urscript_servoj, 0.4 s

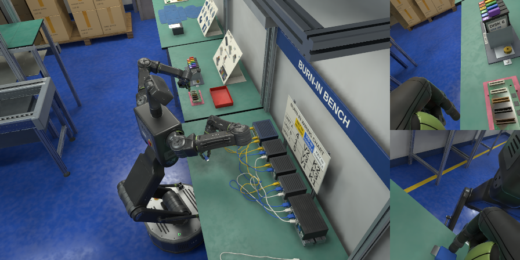R joints 108 36 -119 131 -52 80 90, 204 -171 117, -3 -27 -96, -100 8 1, 7, tips 17 30 125, 16 60 126, 7 45 63, -10 43 56, -22 42 51. L joints 125 64 -128 119 -111 101 -38, 429 411 167, 17 0 -99, 1 -100 0, 9, tips 15 -30 124, 15 -64 125, 6 -43 74, -10 -41 66, -21 -39 60. Torso joints 385. Base. Camera -360 -1187 1498, 32 63 -70, 85 -52 -8
servoj([1.8819, 0.6326, -2.0766, 2.2909, -0.9022, 1.4007, 1.5634]) # right
rq_move(235) # right
set_thumb([0.017, 0.030, 0.125]) # right
set_index([0.016, 0.060, 0.126]) # right
set_middle([0.007, 0.045, 0.063]) # right
set_ring([-0.010, 0.043, 0.056]) # right
set_little([-0.022, 0.042, 0.051]) # right
servoj([2.1836, 1.1203, -2.2404, 2.0700, -1.9315, 1.7658, -0.6571]) # left
rq_move(231) # left
set_thumb([0.015, -0.030, 0.124]) # left
set_index([0.015, -0.064, 0.125]) # left
set_middle([0.006, -0.043, 0.074]) # left
set_ring([-0.010, -0.041, 0.066]) # left
set_little([-0.021, -0.039, 0.060]) # left
set_torso([0.385])
set_base([0.000, 0.000, 0.0000])

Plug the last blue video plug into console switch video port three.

servoj([1.8808, 0.6191, -2.0717, 2.2855, -0.8956, 1.3982, 1.5706]) # right
rq_move(255) # right
set_thumb([0.017, 0.042, 0.122]) # right
set_index([0.017, 0.047, 0.122]) # right
set_middle([0.007, 0.044, 0.063]) # right
servoj([2.1830, 1.1288, -2.2444, 2.0644, -1.9391, 1.7583, -0.6685]) # left
rq_move(232) # left
set_thumb([0.015, -0.030, 0.125]) # left
set_base([-0.045, -0.085, -0.1218])
